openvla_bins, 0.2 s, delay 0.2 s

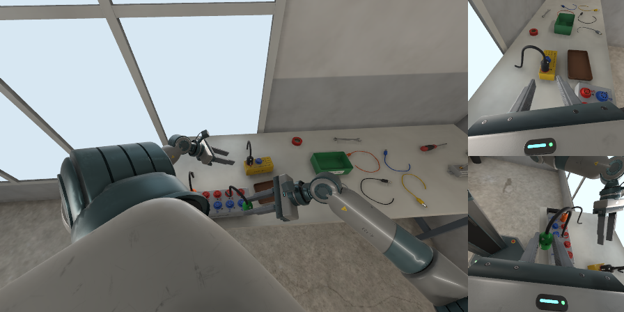R 49 173 623, -74 35 57, 5 -82 57, 34. L -25 9 868, 71 21 68, 43 63 -64, 57. Camera 832, 0 -63 -77

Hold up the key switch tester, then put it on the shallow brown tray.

133 131 123 128 123 120 0 141 127 137 134 137 138 113
